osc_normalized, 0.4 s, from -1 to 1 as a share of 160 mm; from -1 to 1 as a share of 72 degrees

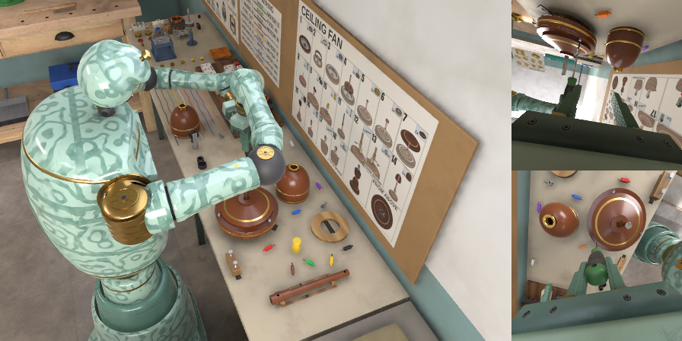R 444 49 239, 0 -3 -100, -84 -54 1, 31. L 500 179 183, 10 -95 -30, 99 10 0, 55. Base. Camera 104 -901 1103, 25 67 -70, 93 -36 -1

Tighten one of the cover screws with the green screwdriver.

[0.004, 0.008, 0.003, 0.003, 0.022, 0.630, 0.61, 0.000, 0.000, 0.000, 0.000, 0.000, 0.000, 0.00, 0.000, 0.000, 0.000]
